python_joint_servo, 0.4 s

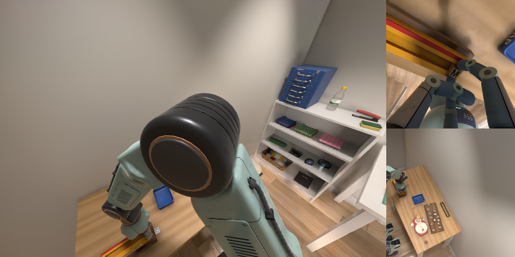R joints -34 19 122 -10 32 133, 313 226 75, 0 0 -100, -1 -100 0, 33, tips 0 28 103, 19 11 149, -19 11 150. Torso joints 241. Base. Camera 48 161 707, 68 -46 -57, -56 -83 0
arm.servo_j([-0.595, 0.329, 2.130, -0.176, 0.556, 2.322])
arm.gripper.move(0.033)
arm.move_thumb(0.000, 0.028, 0.103)
arm.move_index(0.019, 0.011, 0.149)
arm.move_middle(-0.019, 0.011, 0.150)
torso.move(0.241)
base.move(0.000, 0.000, 0.000)

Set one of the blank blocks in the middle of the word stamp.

arm.gripper.move(0.037)
arm.move_thumb(0.000, 0.028, 0.102)
arm.move_index(0.023, 0.012, 0.148)
arm.move_middle(-0.023, 0.013, 0.149)
